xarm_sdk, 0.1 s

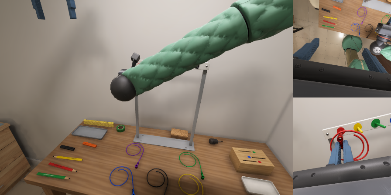R 745 176 481, 100 0 0, 0 -100 0, 8. L 602 415 690, 0 0 -100, 0 -100 0, 110. Camera 151 23 651, 88 18 -45, 20 -98 0
right.set_servo_cartesian([745.0, 175.5, 481.3, -20.4, -89.9, -159.3])
right.set_gripper_position(60)
left.set_servo_cartesian([601.7, 415.4, 690.4, 179.9, 0.1, 0.0])
left.set_gripper_position(850)

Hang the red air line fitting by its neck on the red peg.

right.set_servo_cartesian([756.6, 175.3, 480.5, -36.3, -89.9, -143.5])
right.set_gripper_position(0)
left.set_servo_cartesian([601.6, 415.5, 690.2, 180.0, 0.0, 0.0])
